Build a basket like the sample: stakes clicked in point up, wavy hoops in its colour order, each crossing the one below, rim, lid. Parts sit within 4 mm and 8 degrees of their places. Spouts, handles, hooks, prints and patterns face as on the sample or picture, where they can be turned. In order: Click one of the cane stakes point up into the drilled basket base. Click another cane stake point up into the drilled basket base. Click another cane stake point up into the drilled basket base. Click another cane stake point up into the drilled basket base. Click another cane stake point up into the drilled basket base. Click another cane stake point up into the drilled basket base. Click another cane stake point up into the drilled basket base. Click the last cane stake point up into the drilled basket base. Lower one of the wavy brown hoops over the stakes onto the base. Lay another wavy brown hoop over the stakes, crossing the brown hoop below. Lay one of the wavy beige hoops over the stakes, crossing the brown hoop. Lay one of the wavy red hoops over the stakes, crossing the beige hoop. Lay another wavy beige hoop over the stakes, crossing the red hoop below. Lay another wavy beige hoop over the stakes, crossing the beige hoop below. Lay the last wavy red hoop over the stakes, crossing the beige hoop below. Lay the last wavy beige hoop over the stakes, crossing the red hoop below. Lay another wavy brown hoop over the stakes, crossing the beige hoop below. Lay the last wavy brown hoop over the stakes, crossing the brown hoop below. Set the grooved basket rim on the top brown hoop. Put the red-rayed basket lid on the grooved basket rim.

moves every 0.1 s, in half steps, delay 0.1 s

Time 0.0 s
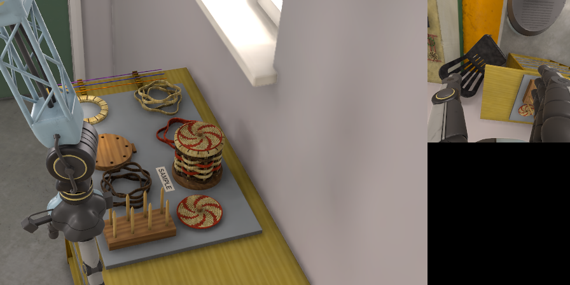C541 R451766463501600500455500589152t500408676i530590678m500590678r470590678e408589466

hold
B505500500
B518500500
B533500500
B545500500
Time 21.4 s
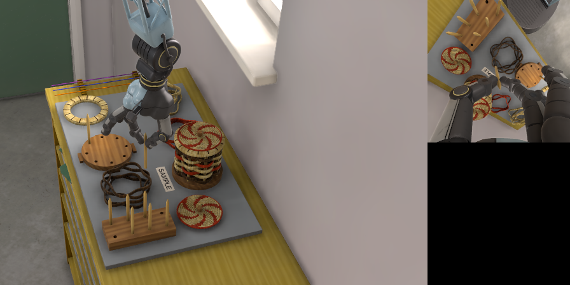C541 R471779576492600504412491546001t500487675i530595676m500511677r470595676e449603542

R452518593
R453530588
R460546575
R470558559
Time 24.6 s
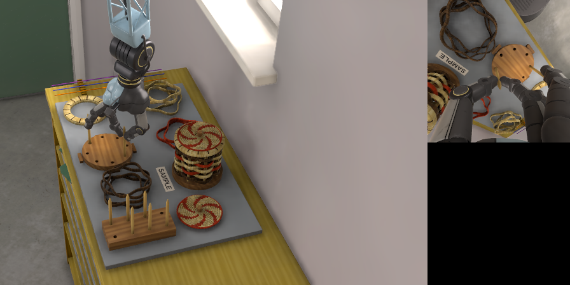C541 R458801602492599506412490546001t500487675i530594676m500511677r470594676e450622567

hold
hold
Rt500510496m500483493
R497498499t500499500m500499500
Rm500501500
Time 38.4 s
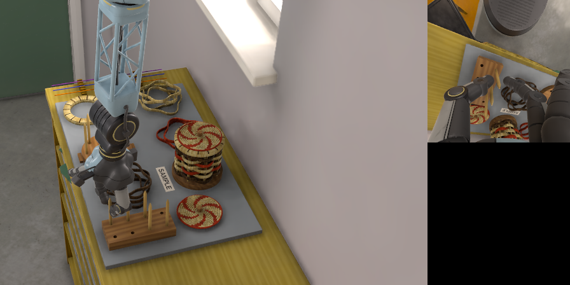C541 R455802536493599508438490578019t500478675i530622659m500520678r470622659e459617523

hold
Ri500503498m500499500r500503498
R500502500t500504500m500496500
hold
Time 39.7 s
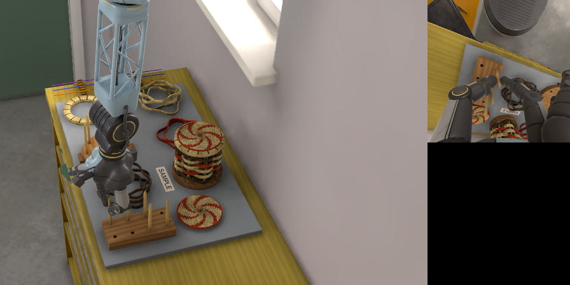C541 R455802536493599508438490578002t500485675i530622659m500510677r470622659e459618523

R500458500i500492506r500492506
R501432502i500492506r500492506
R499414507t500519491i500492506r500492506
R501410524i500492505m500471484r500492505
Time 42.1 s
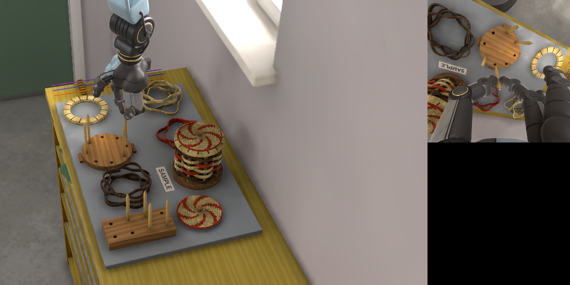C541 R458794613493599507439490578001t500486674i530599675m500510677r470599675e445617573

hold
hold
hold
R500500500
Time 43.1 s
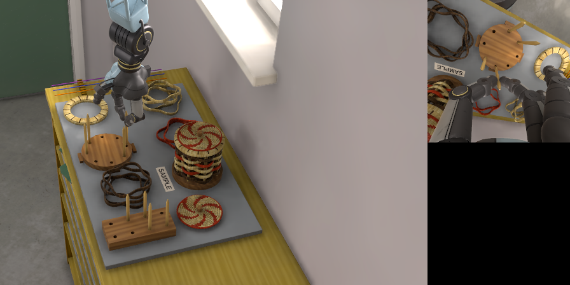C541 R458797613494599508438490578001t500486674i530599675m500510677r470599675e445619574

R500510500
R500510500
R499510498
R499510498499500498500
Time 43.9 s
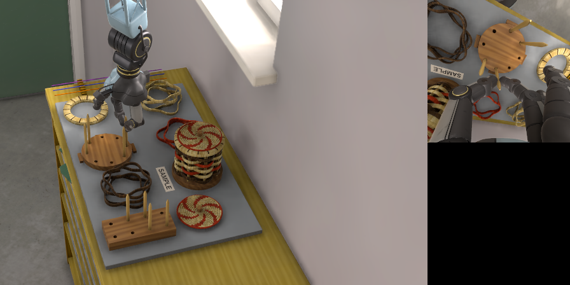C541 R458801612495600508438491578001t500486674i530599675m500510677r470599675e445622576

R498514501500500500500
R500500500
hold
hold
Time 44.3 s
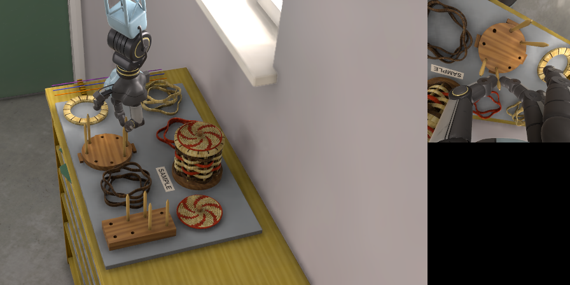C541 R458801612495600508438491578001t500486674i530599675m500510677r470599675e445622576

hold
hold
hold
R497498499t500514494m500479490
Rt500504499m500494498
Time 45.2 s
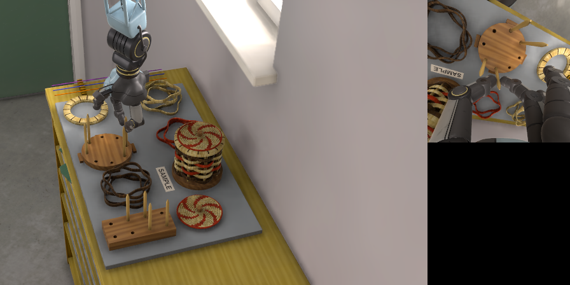C541 R457801613495600508438491578005t500484675i530599675m500512677r470599675e445622576

R502478499500502500500t500497500m500503500
R503456496500504500500t500495500i500509494m500507500r500509494
R506432486500508500500t500494501i500515491m500507501r500515491
R512418471500512500500t500496501i500519487r500519487
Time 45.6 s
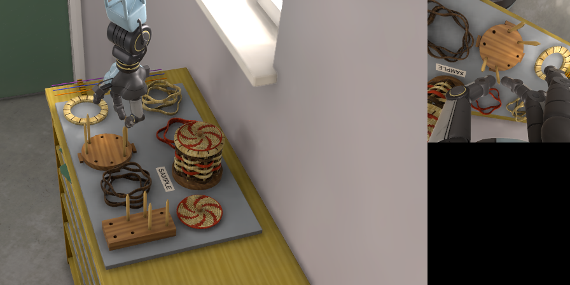C541 R458792612495600508441491580015t500479675i530607670m500518677r470607670e443614573

R521422450500516500500t500499501i500514490r500514490
R529436431499516503500i500509492r500506495
R537454415499516503500i500509492r500505496
R539470407500516500500i500505496r500505496
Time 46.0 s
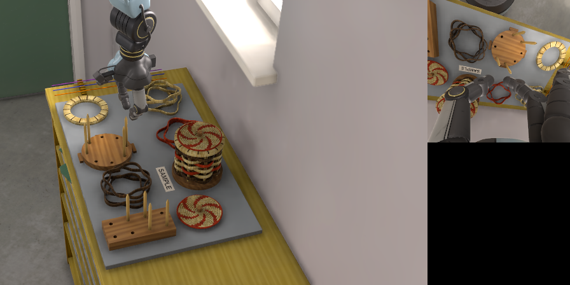C541 R464778598496600508451491587018t500478676i530620661m500520678r470619662e443601559

R540486404500516500500i500505496r500505496
R540496404501516502500t500499500r500504496
R542504403499516503500r500503497
R543512401498516501500i500502498
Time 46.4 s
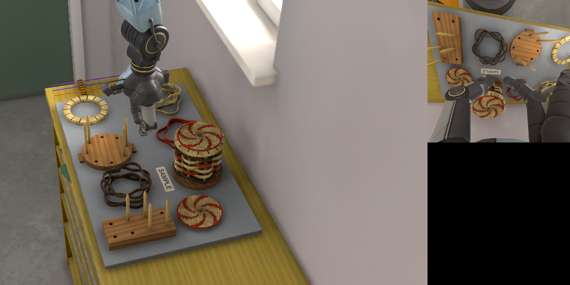C541 R473777577496600509461490592018t500478676i530623659m500520678r470623658e447600541

R539518403500516500500
R538522405500518500500
R540526404500518500500
R541530406500516500500
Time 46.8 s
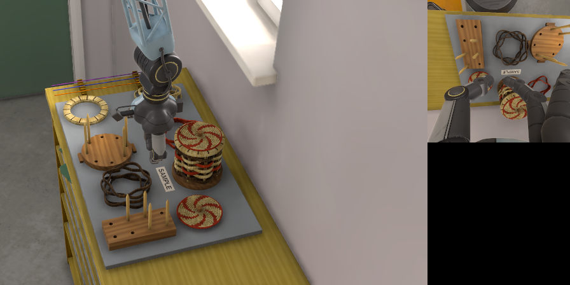C541 R481781556497600509474490596019t500477676i530623659m500520678r470624657e452604525

R538534412500516500500
R534538419499514498500
R525536440499512498500
R514530463500508500500
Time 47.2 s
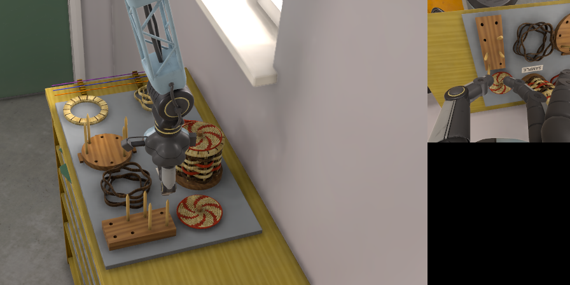C541 R488789539498600510484490598019t500477676i530623659m500520678r470624657e457611512

R506518486500504500500
R503506496
hold
hold
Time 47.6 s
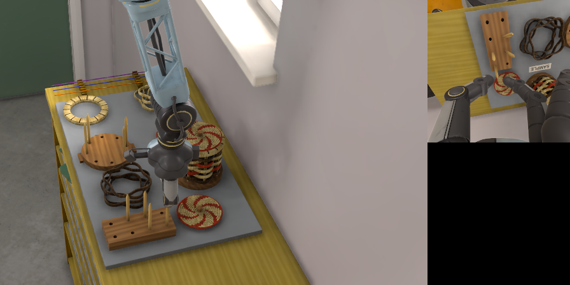C541 R489791537498600510486490598019t500477676i530623659m500520678r470624657e458613511

hold
hold
R502516499
R503534496
R503540496
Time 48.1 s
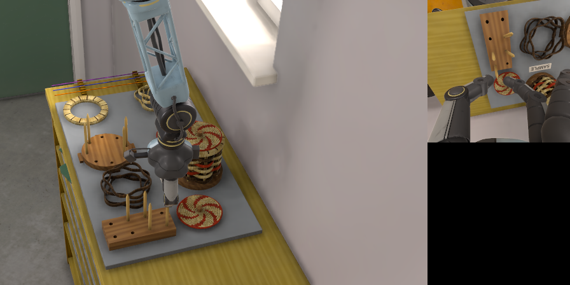C541 R489794537498600510486490598019t500477676i530623659m500520678r470624657e459617511

R502536499
R498528501
R498520501499500498500
hold
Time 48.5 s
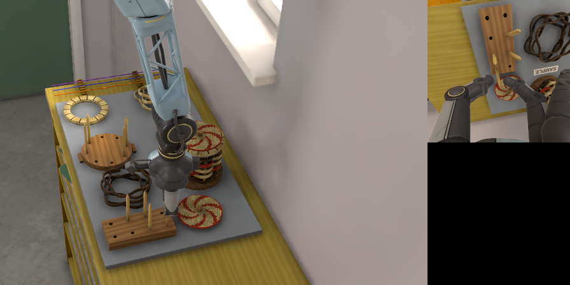C541 R490801537498600510486490598019t500477676i530623659m500520678r470624657e461622512

hold
hold
R500500500
Rt500502500i500502498m500499500
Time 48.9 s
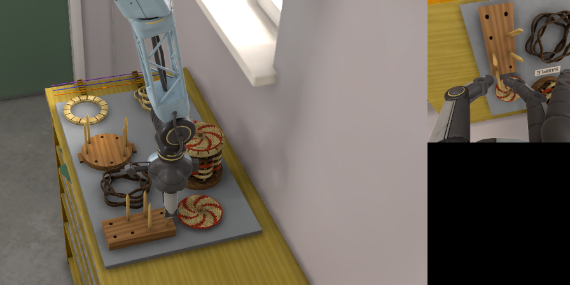C541 R490801536499600509486491598019t500477676i530623659m500520678r470624657e461622512

R500502500t500505500m500496500
Rt500505500
Rt500505500m500496500
Rt500505500m500496500
Rt500505500m500496500
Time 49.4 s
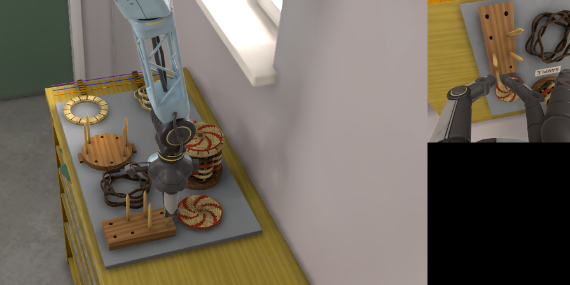C541 R490802536499600509486491598009t500483676i530622659m500515678r470624657e462622512

Rt500505500m500496500
Rt500501500m500499500
Rt500507497i500501499m500488495r500497503
Rt500515493i500497502m500476488r500493506
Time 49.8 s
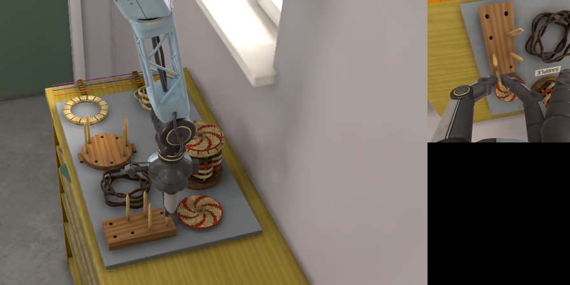C541 R490802536499600509486491598005t500486676i530622659m500514678r470624657e462622512

Rt500521489i500494505m500469482r500493506
R500496500i500493506m500470484r500492506
R500478500i500494504m500470484r500492506
R498456501i500495503r500492506e484460504
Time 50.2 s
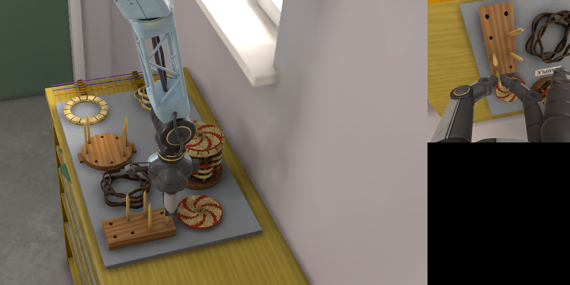C541 R490801536499600509486491598001t500487675i530613667m500512677r470616664e461621512

R496438505i500495503r500492505
R490430516i500493504r500492505
R475430538i500492504r500492505
R458434558i500493504r500492504
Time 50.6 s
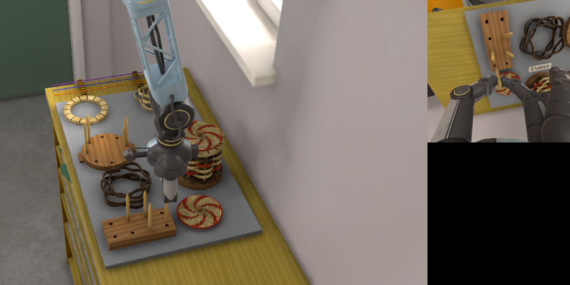C541 R487786540499600510486490598001t500487675i530604672m500512677r470605672e455608515

R449440574i500494503
R444448583i500494503r500496502
R441458585r500495502
R438466589
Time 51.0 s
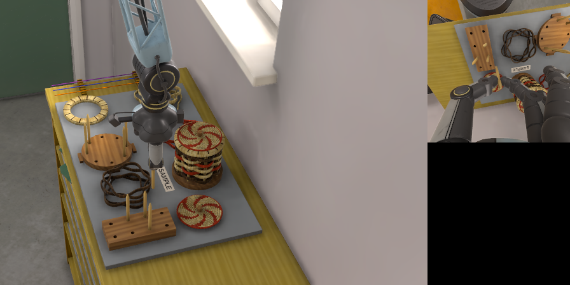C541 R477775555499600509486491599001t500487675i530598675m500512677r470599675e447596530

R436476590i500498501
R436486592
R437498592
R439512591
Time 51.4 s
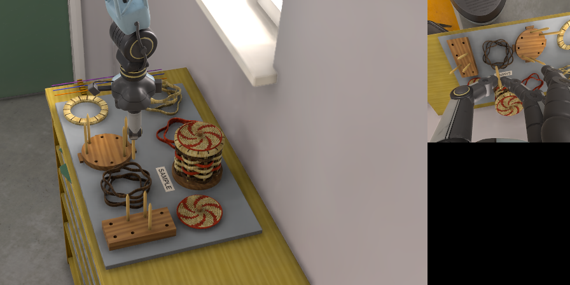C541 R463771575499600509486491599001t500487675i530596676m500512677r470595676e439591548

R442536583
R449558572
R463580551
R478590532
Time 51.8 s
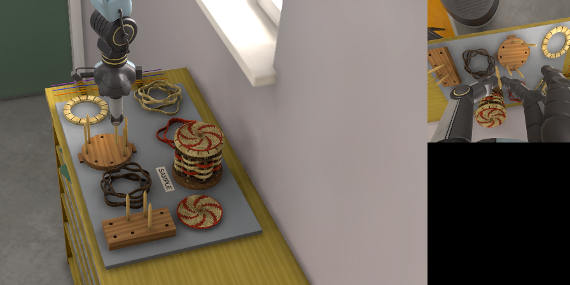C541 R452780592499600509486491599001t500487675i530595676m500512677r470595676e439601566

R491578514
R496556502
R499528498
hold
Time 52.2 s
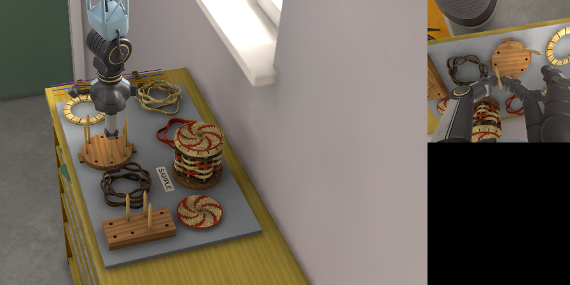C541 R450796595499600509486491599001t500487675i530595676m500512677r470595676e443613572

hold
hold
R500500500
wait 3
R499502498
R499506498
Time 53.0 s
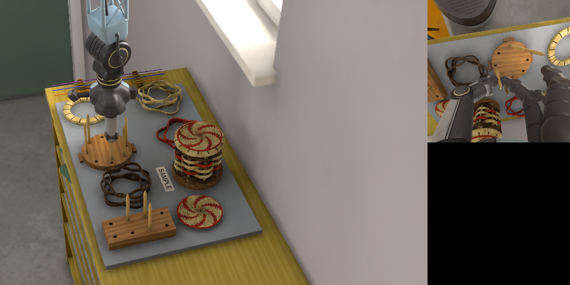C541 R450796595499600510486490598001t500487675i530595676m500512677r470595676e443613572

R501508497
R501510497
R499510498
R500510500
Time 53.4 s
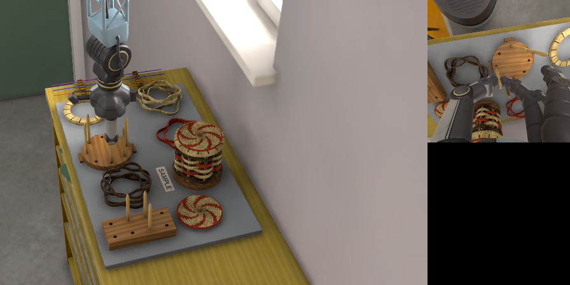C541 R450798594499600510486490598001t500487675i530595676m500512677r470595676e444615572

R500510500
R500510500
R500510500
R500510500499500498500
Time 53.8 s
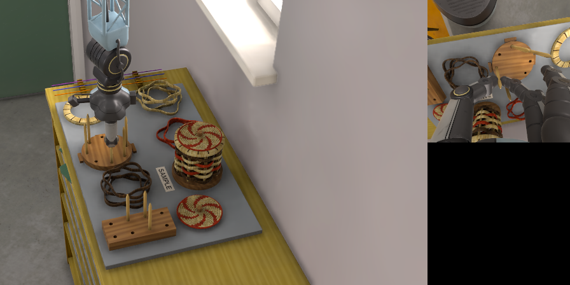C541 R450800594499600510486490598001t500487675i530595676m500512677r470595676e445617573

R499510498
R497510499
R499512498
R500500500
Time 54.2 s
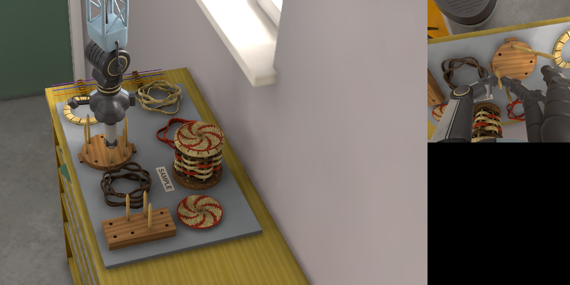C541 R450801594500600509485491598001t500488675i530595676m500512677r470595676e444618574

hold
hold
hold
hold
hold
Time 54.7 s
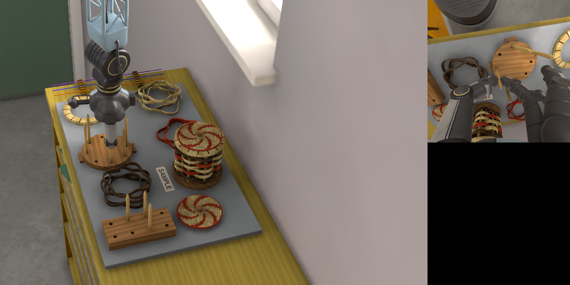C541 R450801594499600509485491599001t500488675i530595676m500512677r470595676e444618574

Rt500518491i500499500
R499500498t500509497m500485494
R499498498t500499500i500501500m500499500
Ri500501500m500501500
hold
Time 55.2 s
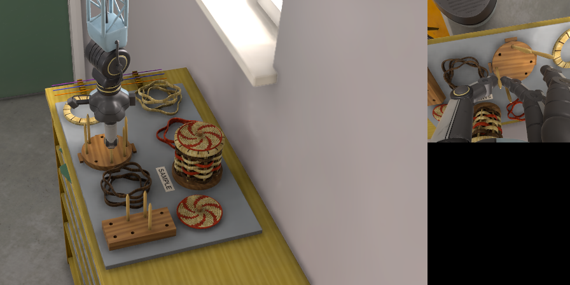C541 R449801594499600509485491599004t500486676i530595676m500513678r470595676e444617574

Rt500500499m500500499
R500498500t500499499m500501499
R500488500496500500500t500494500i500503498m500505500r500504498
R501474502490500498500t500492500i500516491m500507500r500515492
R500460504486500498500t500494501i500517490m500505501r500520489
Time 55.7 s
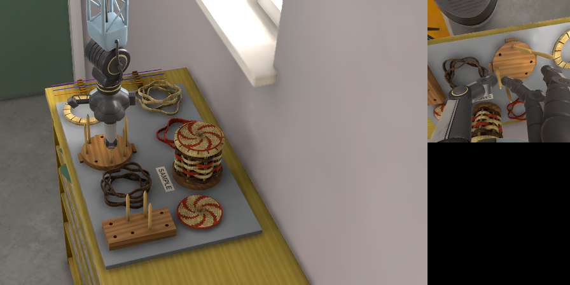C541 R450799594499600507485493599011t500483675i530597675m500517677r470597675e441615577

R497452508481500499500i500516490m500502501r500519488
R499460512483500498500i500515489r500515489
R499476516486500498500i500512491r500510492
R499490512
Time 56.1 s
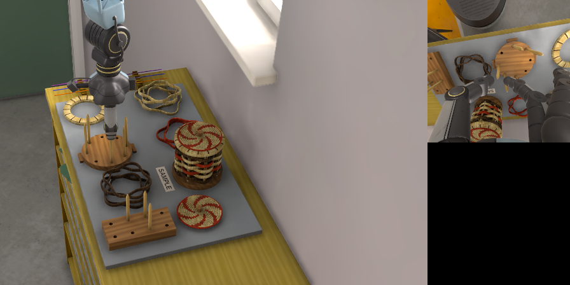C541 R449790596501600495486505599019t500478676i530621660m500520678r470621660e428608588

R500496504i500503497r500503497
Ri500501499
Ri500501498
Ri500504496r500501499
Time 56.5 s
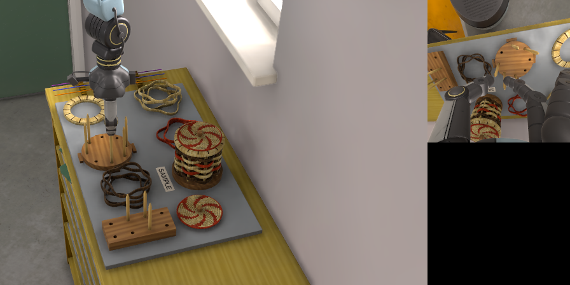C541 R449789597501600494486506599019t500478676i530622660m500520678r470624657e427608590

hold
hold
hold
R499504512
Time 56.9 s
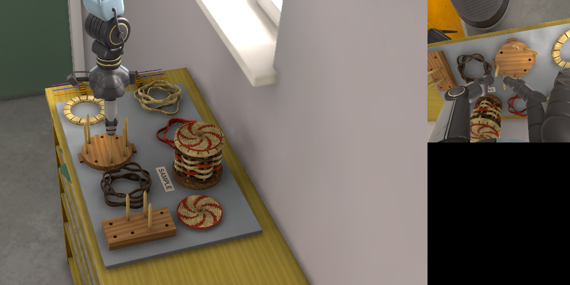C541 R449790597501600494485507599019t500478676i530622660m500520678r470624657e427608590

R500508522499500498500
R499514519
R498518510
R500520500500500500500
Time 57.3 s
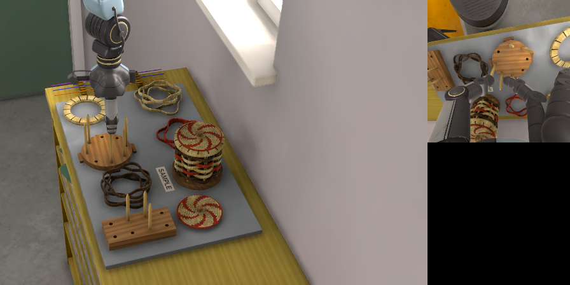C541 R449792600501600493486507599018t500479675i530622659m500520678r470624657e426610593

R501524497t500498501
R500522500t500496502
Rt500494503
Rt500493504
